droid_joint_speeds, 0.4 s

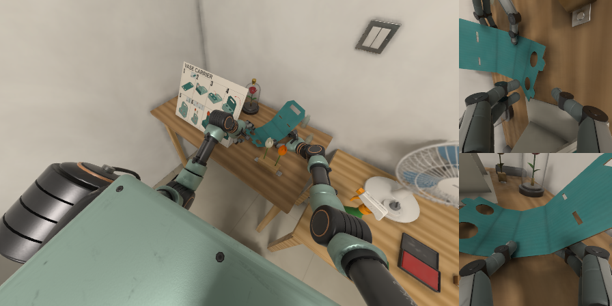R joints 42 -13 34 53 -39 1, 734 62 22, 58 69 -45, 81 -55 19, 59, tips 0 -39 145, 12 37 147, -12 36 146. L joints 15 7 101 20 -79 -19, 620 216 68, 59 -24 -77, -71 29 -64, 50, tips 0 34 145, 12 -33 147, -12 -33 147. Torso joints 686. Base. Head 29 54. Camera 118 37 638, 51 28 -81, 48 -88 0

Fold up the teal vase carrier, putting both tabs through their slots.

[0.00, 0.00, 0.00, 0.00, 0.00, 0.00, 0.54, 0.000, 0.004, 0.000, 0.000, 0.000, 0.000, 0.000, 0.000, 0.000, -0.05, 0.05, 0.01, 0.06, 0.05, 0.01, 0.60, 0.000, 0.000, 0.000, 0.000, 0.000, 0.000, 0.000, 0.000, 0.000, 0.000, 0.000, 0.000, 0.000, 0.00, 0.00]
